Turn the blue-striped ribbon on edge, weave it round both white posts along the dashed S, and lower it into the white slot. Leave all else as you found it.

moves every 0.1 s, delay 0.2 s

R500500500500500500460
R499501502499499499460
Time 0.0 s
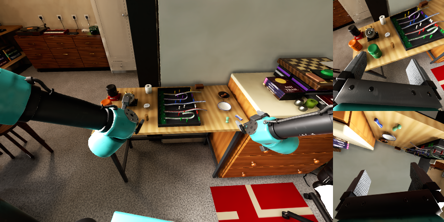C543 R598620364503545589412544481094 L461605355510546588589536471094

R497502506497496497460
R494503512496494494460
R492504518495493493460
R489506524495491493464
R486507529495489492500
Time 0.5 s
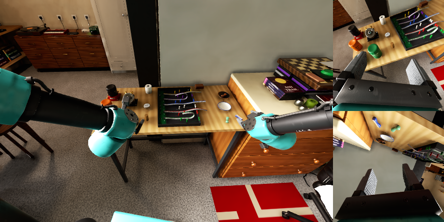C543 R596621368500549587417548473058 L461605355510546588589536471094

R485508532495488491500
R485508532496488491500
R485508532496487491500
R485508532495486490500
R485508532495486490500
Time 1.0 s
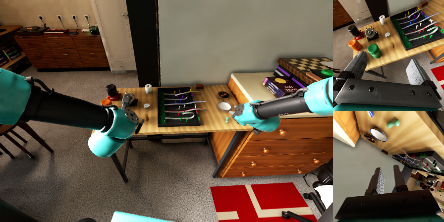C543 R589625384490557582433557452026 L461605355510546588589536471094

R485508532495486490500
R485508531495486490500
R486508532495486491500
R486508532495485491500
R486508532496485491500
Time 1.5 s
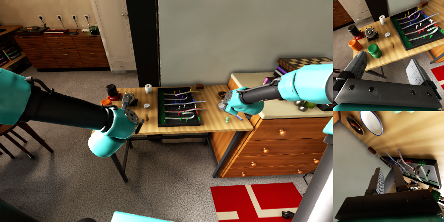C543 R581630402481567571460561432026 L461605355510546588589536471094

R485508532497486491500
R485509532497486492500
R486510530497488493500
R488513529498489494500
R489516524499492495500
